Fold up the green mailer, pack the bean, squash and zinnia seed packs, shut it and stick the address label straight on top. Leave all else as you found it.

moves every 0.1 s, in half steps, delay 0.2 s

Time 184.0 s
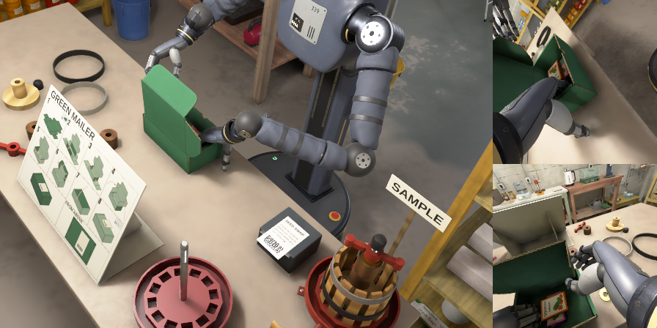C547 R464741556508571430401500489035t515523624i523574624m504570626r488570622l473573609e488750660 L505781521488598485568497427084t515503625i521403625m504404625r488404622l472403606e600747494

R462510520497466497500i498497501
R463510513495468496500
R461510506494468498500i499498500
R463512497493468496500
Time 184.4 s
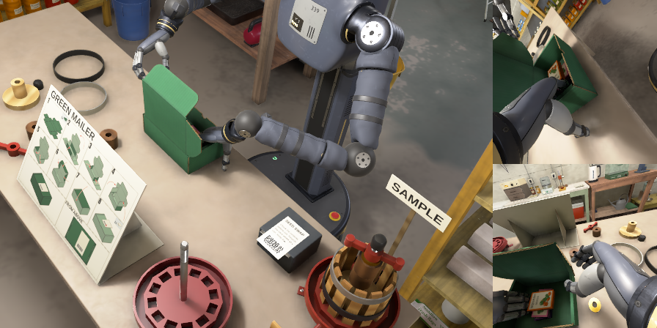C547 R457742562526569433407500464040t515520624i522575625m504574625r488575622l473576609e484738677 L505781521488598485568497427084t515503625i521404625m504404625r488404622l472403606e600747494

R467514490494468495500
R469516484492470493500
R469514481491470495500
R479510487494480498500
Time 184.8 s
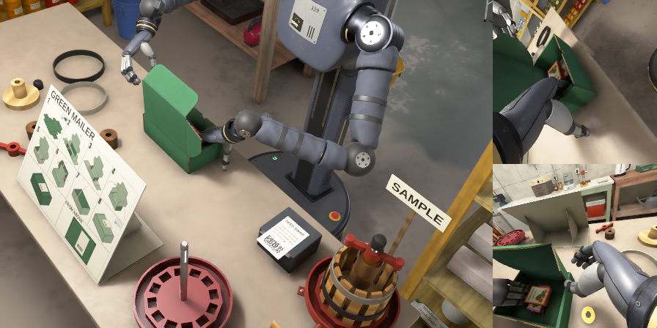C547 R450744562544565438418501443040t515520624i521574625m504574625r488575622l473576609e480732678 L504781521488598485568497427084t515503625i521404626m504404625r488404622l472403606e600747494

hold
Li502505500
hold
R500504494
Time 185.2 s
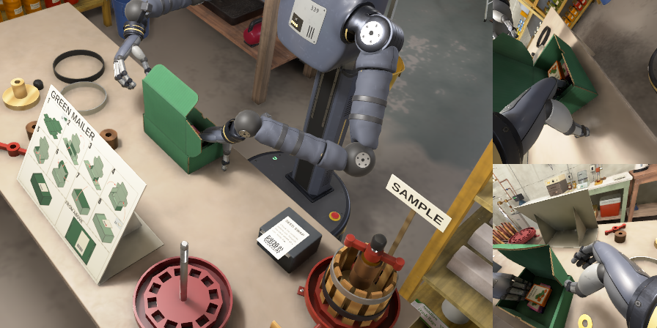C547 R447745560552562441425500434040t515520624i521574625m504574625r488575622l473576609e478734673 L504781521488598485568497427084t515503625i521404626m504404625r488404622l472403606e600747494

R508512472498492496500 Li502505501
R519518448495484493500
R527516444497476495500
R532508454500472497500t500501500i500501500m500501500r500501500l500501500 Li502505502
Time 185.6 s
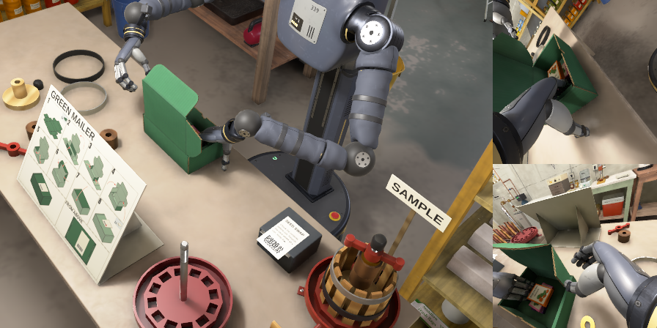C547 R449747557555560442428500431040t515519624i521574625m504574625r488575622l473576609e478735671 L504781521488598485568497427083t515503625i521404625m504404625r488404622l472403606e600747494

R530504459500472500500
R528504458500472500500t500504500i501497500m500497500r500497500l500498500
R525502461500480500500t500505500i501497500m500498500 Li504499501
R523502467t501516497i501489499m500496499r500494500l500495500 Li504494500
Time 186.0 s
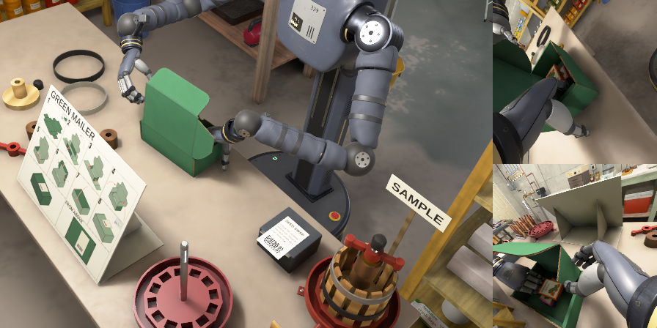C547 R455748548566559454443500418042t515519624i520576625m504575625r488576622l473577609e476738659 L504780521488598485568497427080t515503625i520411626m504404625r488404622l472403606e600747494

R518502473500500500500t502527493i501482497m500493498r500495500l500495500 Li503491500
R513502479500506500500t502525492i501481496m500492498r500496500l500495500 Li502491499
R505502485501512498500i500488497m500492498r500495500l500495500 Li502491499
R498502490501518498500t501507498i500493499m500493499r500494500l500494500 Li502491498
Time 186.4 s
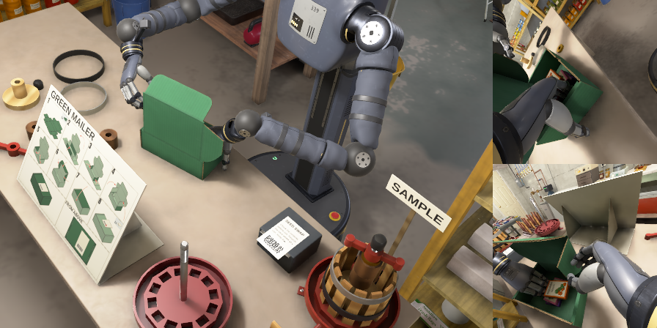C547 R458748542568559456446500416012t516539620i520564624m504568624r488569622l473571609e475738652 L505780521488598485568497427080t515503625i522410627m504404625r488404622l472403606e600747494

R494504492500520500500t500504500i500495500m500495500r500494500l500494500 Li502491498
R495504493500518500500t500505499i500495499m500496500r500495500l500495500 Li502490498
R497504492500516500500t500502500i500496499m500497500r500495500l500495500
R495504493500512500500t498489506i501502502m500499502 Li502489499
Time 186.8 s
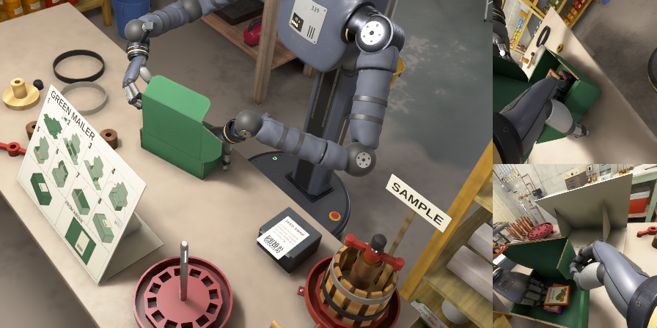C547 R458748540562559448436500423000t517547618i520557623m504560623r488562622l473564609e476739653 L505781520488598485568497427081t515503625i522408626m504404625r488404622l472403606e600747494

R495504496500508500500 Li501488498
Ri500502502m500499502 Li501488498
Rt500499500i500502501m500500501 Li501488498
Rt502512496i500496499m500497499r500496500l500496500 Li502489498
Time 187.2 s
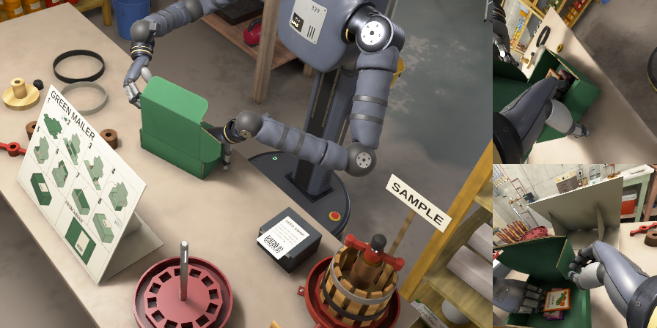C547 R458748539557559443430500429005t515538624i521558624m504559625r488558622l473560609e477740655 L505781520488598485568497427082t515503625i521406626m504404625r488404622l472403606e600746494

Rt503521492i500491497m500495498
Rt503526488i499487494m500493496
Rt502517492i499490496m500495498 Li502498499
Rt502507497i499494498m500499500r500499500l500499500 Li502500500
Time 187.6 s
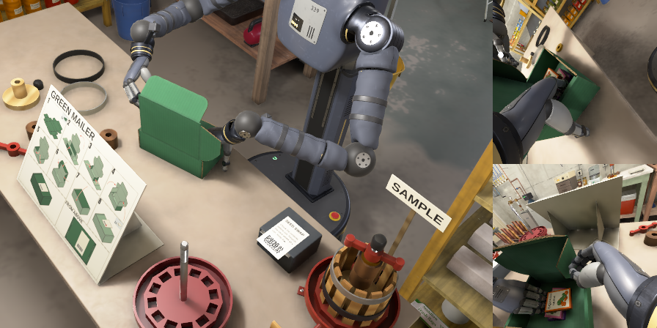C547 R458748539557559443430500429000t516548621i521556624m504555624r488555622l472557609e477740655 L505781520489598485568497427087t515503625i521398624m504404625r488404622l472403606e600747494

Rt500492504i501500502m500499502r500496500l500496500 Li502501500
Rm500498502 Li502502501
Ri501498501m500497501 Li502503501
Rt500498501i500495500m500497500 Li502505501
Rt501502499i500497499m500499499 Li502506501
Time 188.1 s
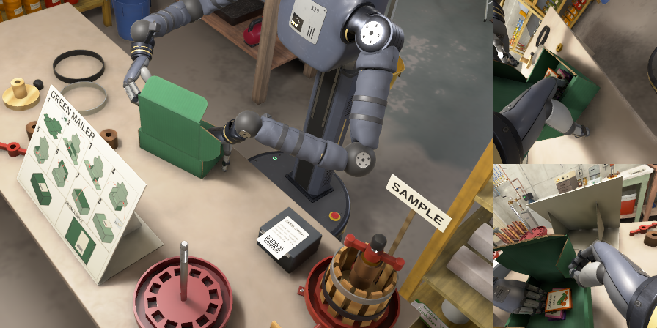C547 R458748539557559443430500429000t515544623i521556626m504553625r488552622l472553610e477740655 L505781520488598485568497427086t515503625i521398624m504404625r488404622l472403606e600747494

Rt502514494i499491496m501496498 Li503506501
Rt504526488i498486493m501493496 Li503507502
Rt502519491i499489495m501494497 Li503508502
Rt502509496i500494498m500497499
